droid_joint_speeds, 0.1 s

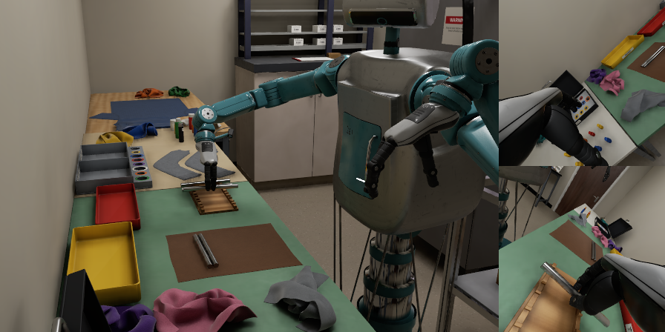R joints 58 63 -66 87 113 -61 -70, 461 -304 65, 1 6 -100, 20 98 6, 8, tips 15 32 124, 21 55 125, 5 56 126. L joints -4 60 63 135 84 -113 19, 292 442 312, 0 0 -100, -100 0 0, 96, tips 15 12 123, 21 -106 124, 4 -106 125. Torso joints 341. Base. Camera 749 1102 589, -27 -91 -31, -96 28 0

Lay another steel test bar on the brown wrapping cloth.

[-0.12, -0.02, -0.05, 0.45, -0.37, 0.78, 0.95, 1.00, 0.000, 0.000, 0.000, 0.000, 0.000, 0.000, 0.000, 0.000, 0.000, 0.00, 0.00, -0.01, 0.00, 0.00, 0.00, 0.00, 0.00, 0.000, 0.000, 0.000, 0.000, 0.000, 0.000, 0.000, 0.000, 0.000, 0.000, 0.000, 0.000, 0.00]
